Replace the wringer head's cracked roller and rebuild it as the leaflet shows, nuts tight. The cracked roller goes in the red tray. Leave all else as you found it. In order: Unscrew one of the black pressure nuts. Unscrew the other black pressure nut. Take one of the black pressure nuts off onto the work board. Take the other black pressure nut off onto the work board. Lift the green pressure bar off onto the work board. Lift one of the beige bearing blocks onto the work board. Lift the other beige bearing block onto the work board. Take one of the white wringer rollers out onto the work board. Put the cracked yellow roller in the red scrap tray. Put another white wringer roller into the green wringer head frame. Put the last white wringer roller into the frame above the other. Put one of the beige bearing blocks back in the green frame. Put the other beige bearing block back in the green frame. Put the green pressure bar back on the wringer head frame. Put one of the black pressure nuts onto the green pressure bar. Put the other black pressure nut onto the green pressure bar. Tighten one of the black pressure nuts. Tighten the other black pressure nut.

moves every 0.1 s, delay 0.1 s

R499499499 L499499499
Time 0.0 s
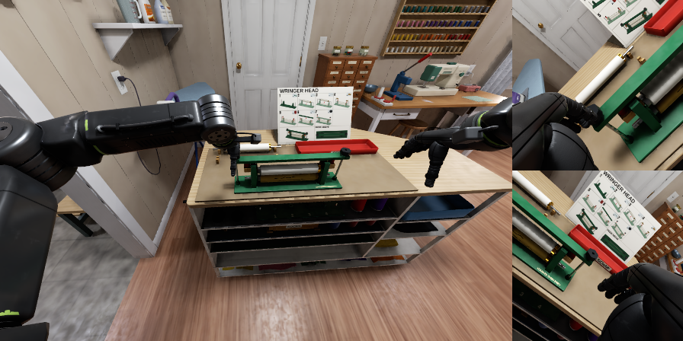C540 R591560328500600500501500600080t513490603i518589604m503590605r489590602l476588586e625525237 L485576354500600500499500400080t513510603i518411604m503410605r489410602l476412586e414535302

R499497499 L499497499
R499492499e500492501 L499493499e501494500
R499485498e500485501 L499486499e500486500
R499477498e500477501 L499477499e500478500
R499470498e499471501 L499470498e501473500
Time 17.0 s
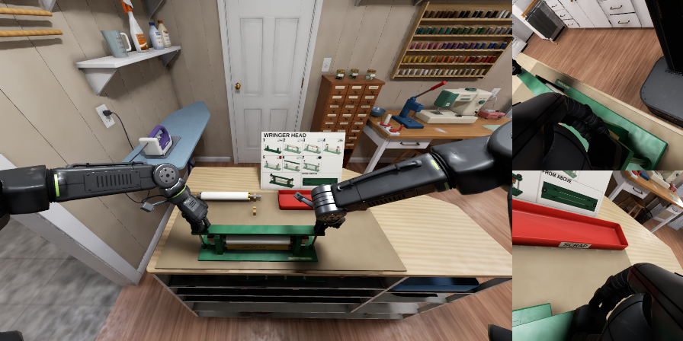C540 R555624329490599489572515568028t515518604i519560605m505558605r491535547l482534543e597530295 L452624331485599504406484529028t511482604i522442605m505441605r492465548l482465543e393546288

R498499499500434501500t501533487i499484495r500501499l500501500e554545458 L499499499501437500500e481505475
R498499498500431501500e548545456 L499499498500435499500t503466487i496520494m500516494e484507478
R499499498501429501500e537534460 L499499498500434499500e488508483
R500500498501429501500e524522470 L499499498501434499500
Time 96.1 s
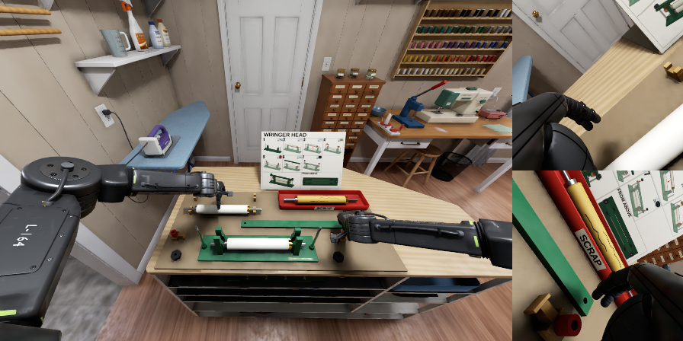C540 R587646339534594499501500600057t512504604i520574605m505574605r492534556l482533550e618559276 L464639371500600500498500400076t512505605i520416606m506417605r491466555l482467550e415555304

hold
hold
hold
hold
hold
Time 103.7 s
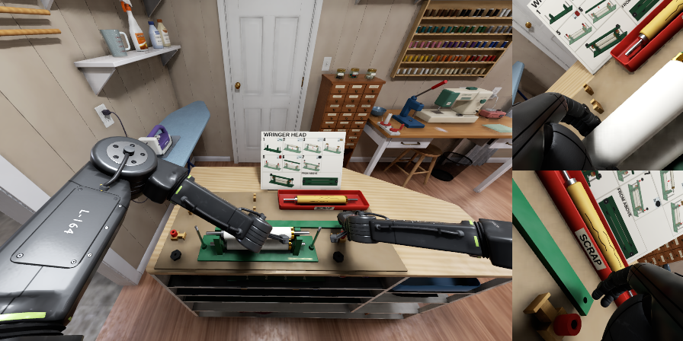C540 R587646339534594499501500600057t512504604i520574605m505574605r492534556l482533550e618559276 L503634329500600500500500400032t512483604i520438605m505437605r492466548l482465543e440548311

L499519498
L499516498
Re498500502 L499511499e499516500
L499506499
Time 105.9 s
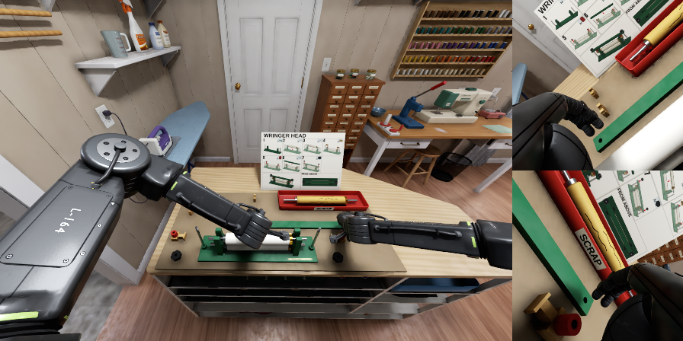C540 R587647339534594499501500600057t512504604i520574605m505574605r492534556l482533550e618560276 L502627329499600500500500400057t512496605i520426605m505426605r492466552l482467548e438544311

L447472507500500506500r500500502l500500501
L438487508500500508500
L434495509500500508500r500500502l500500501
L433498509500500508500r500500501
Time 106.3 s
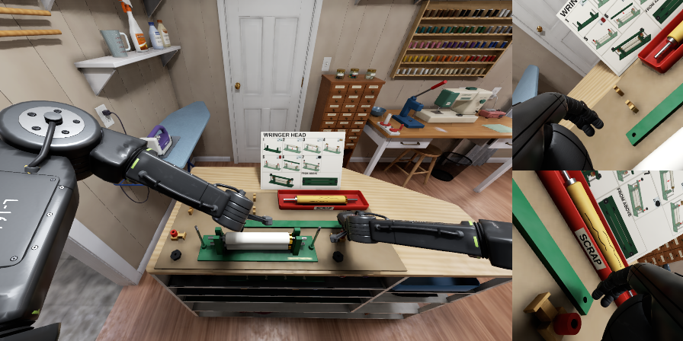C540 R586646340534594499501500600057t512504604i520574605m505574605r492534556l482533550e618560276 L490615331495600501499501400057t512496605i520426606m505426605r492466554l482468549e425531306

L433499508500500508500
L433500508500500509500
L433500508500500509500e450509470
L434500509500500509500e448521467
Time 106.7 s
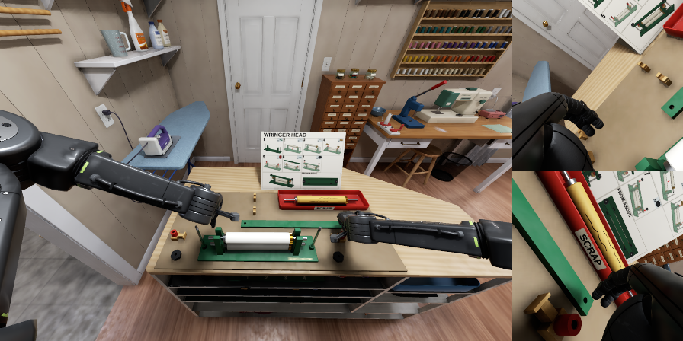C540 R587646339534594499501500600057t512504604i520574605m505574605r492534556l482533550e618560276 L466615335485599501499500400057t512496605i520426606m505426605r492466555l482468550e409530297

L434500509500500508500e448527463
L433501509500500508500e452529460
L433503508500500508500e458528459
L437511508500500508500e467533464
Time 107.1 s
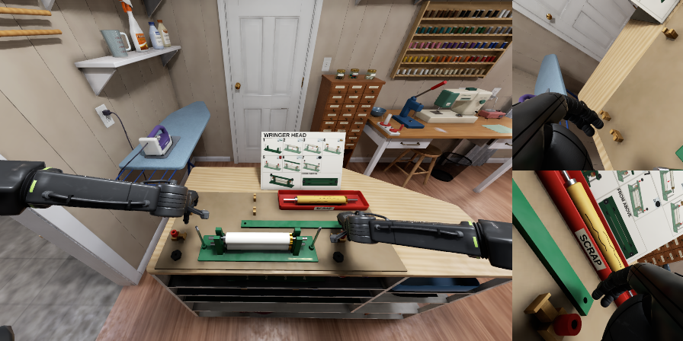C540 R587646339534594499501500600057t512504604i520574605m505574605r492534556l482533550e619560276 L444615338476597500499500400057t512496605i520426606m505426605r492466555l482468550e393538286

L442523507500500508500e474533470
L454539505500500506500e486536483
L467551503501500505500
L482558501e503533504
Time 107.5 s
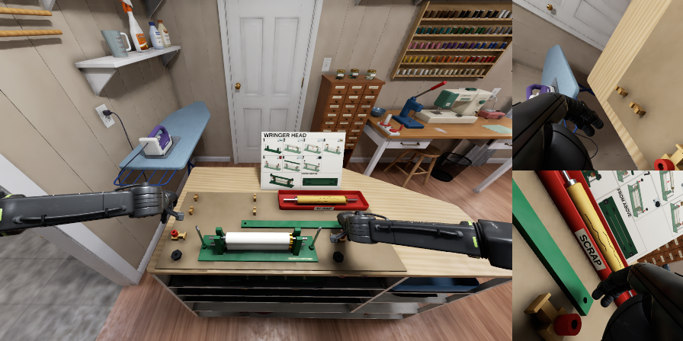C540 R587646340534594499501500600057t512504604i520574605m505574605r492534556l482533550e619560276 L425621341468595500498499400057t512496605i520426606m505426605r492466555l482468550e383548275

L493557500e506531509
L499548499
L502537498
L502522499
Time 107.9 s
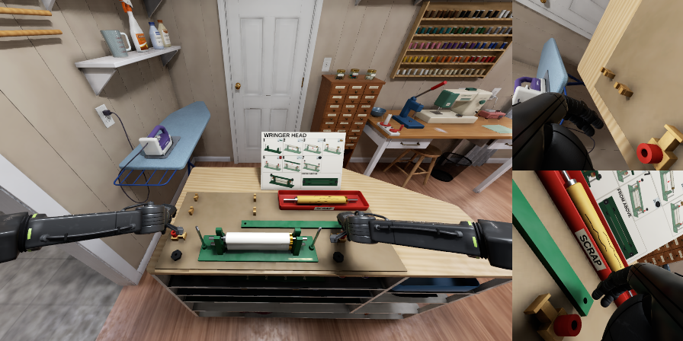C540 R587646340534594499501500600057t512504604i520574605m505574605r492534556l482533550e619560276 L419639342465594500499500400057t512496605i520426605m505426605r492466555l482468550e384558277

hold
L501503499
hold
hold
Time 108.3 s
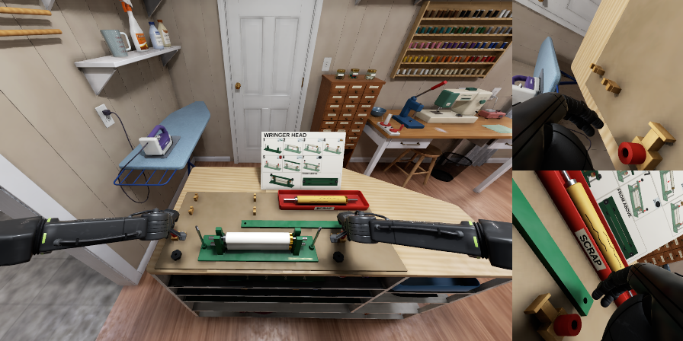C540 R587646340534594499501500600057t512504604i520574605m505574605r492534556l482533550e619560276 L420645342466594501498500400057t512496605i520426605m505426605r492466555l482468550e385561278

hold
hold
L501499499
L502499499
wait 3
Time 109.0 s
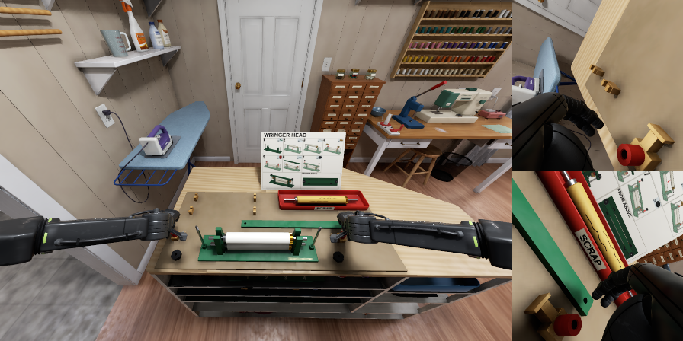C540 R587646340534594499501500600057t512504604i520574605m505574605r492534556l482533550e619560276 L420645342466594501498500400057t512496605i520426605m505426605r492466555l482468550e385561278

hold
R500508499500501500500t500505500i500495500m500495500 L500509498t500496500i500504500m500505500
R500517499 L500518498500499500500
R500524499t500505500i500495500m500495500 L500526497t500496500i500504500m500505500
R500526498500501500500t500505500i500495500m500495500 L500529497t500496500i500505500m500505500
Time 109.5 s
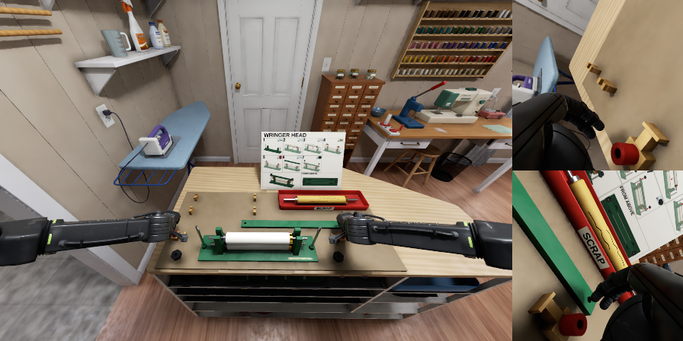C540 R587648340534594499502500600050t513508604i520570605m505570605r492534556l482533550e618561277 L420647342465594501499500400051t512493605i520429605m505429606r492466555l482468550e386562279

R500522498t500505500i500495500m500495500 L500525497t500496500i500505500m500505500
R500518498t500504500i500495500m500495500 L500520497t500496500i500505500m500505500
R500513499t500504500i500495500m500495500 L500514498t500496500i500505500m500506500
R500509499t500504500i500495500m500495500 L500510499t500496500i500505500m500505500
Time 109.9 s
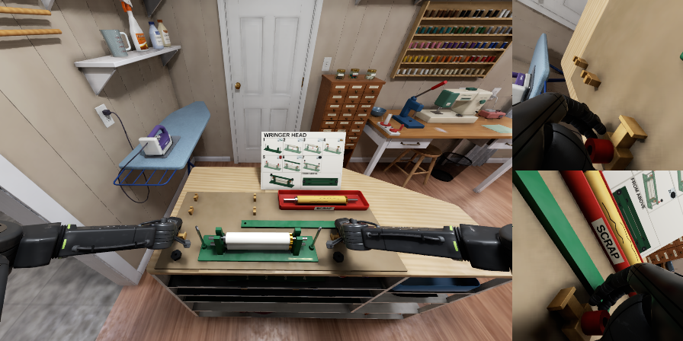C540 R587656339534594499503500600037t513514604i520563605m505564605r492534556l482533550e616565279 L420657341466594500499500400040t512488605i520435606m505436606r492466555l482468550e388567281

R500505499t500504500i500495500m500495500 L500506500t500496500i500506500m500506500
Rt500504500i500495500m500495500 Lt500496500i500506500m500506500
Rt500501500i500499500m500495500 Lt500495500i500506500m500506500
Rt501509499i500496499m500496499r500500499l501500500 Lt500498500i500501500m500501500
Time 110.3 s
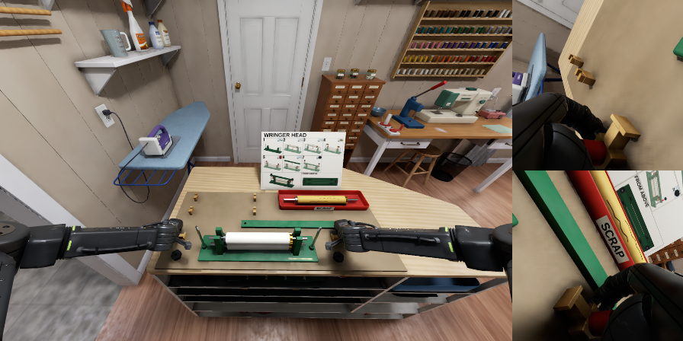C540 R587658339534594499503500600030t513517605i520559606m505559605r492534556l482533550e615567279 L420659341466594500499500400030t512485605i520441606m505442606r492466555l482468550e389568281

Rt502520495i499491497m500492496r500500497l501500498 Lt501488497i499505498m500505497r500500499l500499499
Rt503528491i498487496m500489495 Lt502478494i499510497m500510495r500500497l501500498
Rt502526491 Lt503473491i498513495m500513494l501500498
Rt502527491i499486496m499487495r500500498l500500498 L500499499i498513496r500500498l501500498
Rt502526491r500500498 Lt502473492i498514496m499514495r500500498l500500498
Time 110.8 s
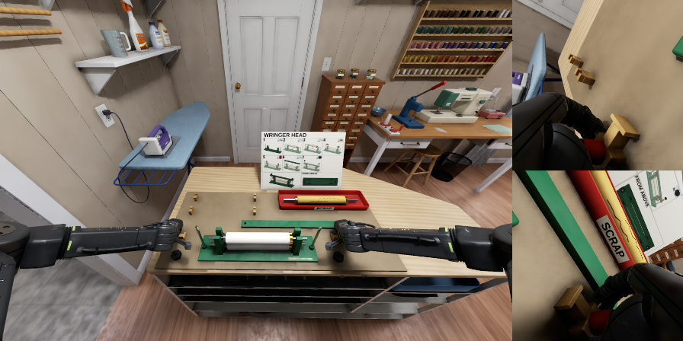C540 R587658339534594499503500600026t513519604i519558605m505558605r492534553l482533548e615567279 L420659341466594500499500400026t513482604i520443605m506444605r492466553l483467548e389568281

Rr500500498l500500498 Lr500500498l500500498
Lr500500498l500500498
Ri498486496m500487495r500500498l500501498
R501500499 Lt502473491r500500498l500499498
hold
Rr500501498l500501499
R501500499 Lr500499498l500499499
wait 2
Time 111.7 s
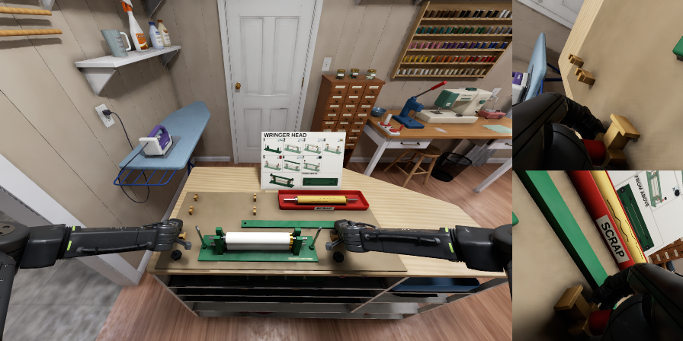C540 R587659339534594499503500600026t513519604i520558605m505558605r492535548l482535543e615567279 L420659341466594500499500400026t513482604i519443605m505444605r492466548l482466543e389568281

R501490499 L501490499
R501478499t503526491r499501499l500500499 L501478499r499499499l500499500e495488497
R500460499 L500460499e490479492
R499446499 L499446498e486472487
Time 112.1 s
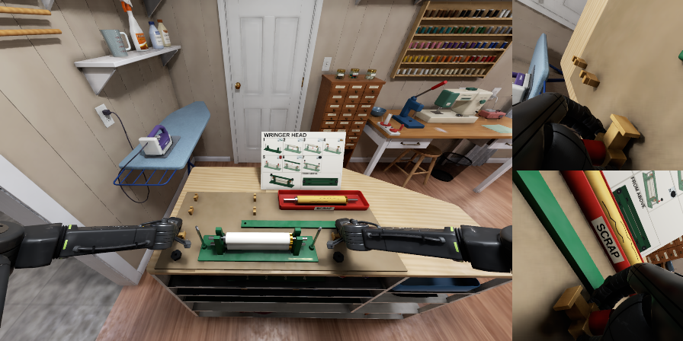C540 R587655339534594499503500600026t513519604i520558605m505558605r491535547l482535543e616566278 L421655341466594500499500400026t513482604i519443605m505444605r492465547l482465543e388567280

R500436499 L500437498e486471485
R499433499 L501433499e487473484
R495433498 L505433498e489474486
R488435496 L511435496
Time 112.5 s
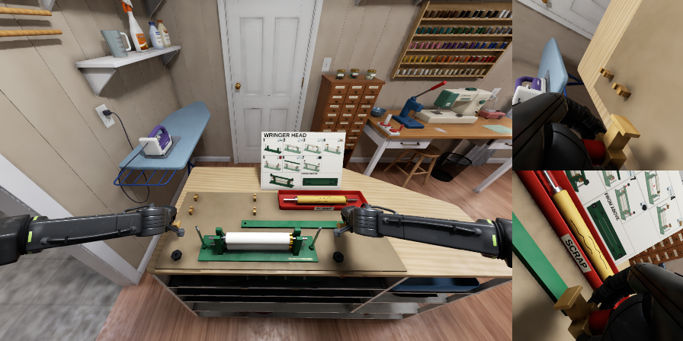C540 R587638339534594499503500600026t513519604i520558605m505558605r491535547l481535542e621557273 L420638341466594501499501400026t513482604i519443605m505444605r491465547l482465543e384558276

R474443493 L525443493
R460454489 L539453489
R447470487e483487529 L552469486e519483530
R439484485500499500500e472483542 L560483484e532477543
